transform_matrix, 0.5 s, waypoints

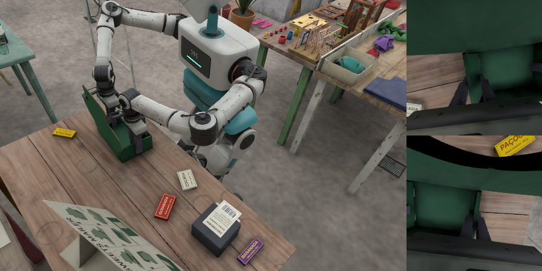R 477 -150 823, 1 0 -100, 6 -100 0, 9. L 459 53 837, 1 -3 -100, 6 -100 3, 32. Base. Camera 735 824 1722, -44 -55 -71, -81 58 6
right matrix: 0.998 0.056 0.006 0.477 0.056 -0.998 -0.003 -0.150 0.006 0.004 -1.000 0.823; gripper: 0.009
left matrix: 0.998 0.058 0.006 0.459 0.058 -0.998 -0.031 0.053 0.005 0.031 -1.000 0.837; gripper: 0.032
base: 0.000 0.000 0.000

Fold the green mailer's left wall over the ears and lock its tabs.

right matrix: 0.998 0.055 0.006 0.477 0.055 -0.998 -0.006 -0.151 0.006 0.006 -1.000 0.822; gripper: 0.007
left matrix: 0.998 0.058 0.000 0.460 0.058 -0.998 -0.005 0.052 -0.001 0.005 -1.000 0.824
